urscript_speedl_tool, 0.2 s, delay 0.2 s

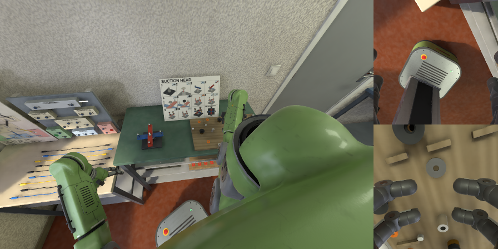R 259 664 501, 0 100 0, -14 0 -99, 35, tips 18 -26 131, 18 25 131, -18 25 131, -18 -26 131. L -387 663 145, 0 100 0, 44 0 90, 126, tips 18 74 147, 18 -74 147, -18 -74 147, -18 74 147. Base. Head -35 52. Camera 733, 0 79 62, 100 0 0

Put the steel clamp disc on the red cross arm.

speedl(in_tool([0.000, -0.001, 0.064, 0.00, 0.00, 0.00]), a=5) # right
rq_move(184) # right
set_thumb([0.000, 0.000, 0.000]) # right
set_index([0.000, 0.000, 0.000]) # right
set_middle([0.000, 0.000, 0.000]) # right
set_ring([0.000, 0.000, 0.000]) # right
speedl(in_tool([0.000, 0.000, 0.000, 0.00, 0.00, 0.00]), a=5) # left
rq_move(0) # left
set_thumb([0.000, 0.000, 0.000]) # left
set_index([0.000, 0.000, 0.000]) # left
set_middle([0.000, 0.000, 0.000]) # left
set_ring([0.000, 0.000, 0.000]) # left
set_base([0.000, 0.000, 0.00])
set_head([0.00, 0.00])
